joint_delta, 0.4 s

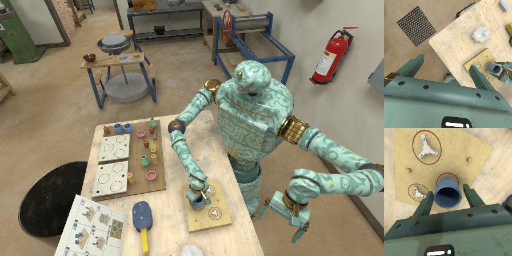R joints 87 3 -93 72 109 -98 12, 511 31 832, 0 1 -100, 100 -3 0, 71. L joints 137 74 -108 115 125 -105 79, 481 376 1085, 35 3 -94, 10 -100 1, 110. Torso joints 277. Base. Camera 844 343 1828, -49 -50 -72, -69 72 -3

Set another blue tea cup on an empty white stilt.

R538533507553540473543500 L500499500500500500501500 B500500500
